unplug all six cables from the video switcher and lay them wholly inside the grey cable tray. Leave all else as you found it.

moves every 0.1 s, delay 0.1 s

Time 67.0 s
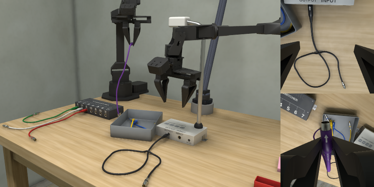C514 R487522518497600498599503486011 L523561444503600500573498432066

hold
hold
hold
hold
hold
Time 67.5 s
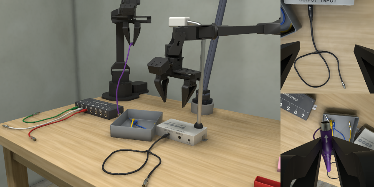C514 R487522518497600498599503486011 L523561444503600500573498432066

hold
R499474505500490500500
R496456511502481500500
R494447516502475500500
R494453516501475500500
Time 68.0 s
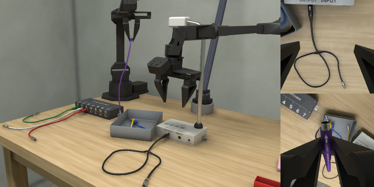C514 R487516519497600501600503498011 L523561444503600500573498432066

R495471512499479500500
R497490508499482500500
R499513503498486500500
R501530500498489499500
R503542496497492499500
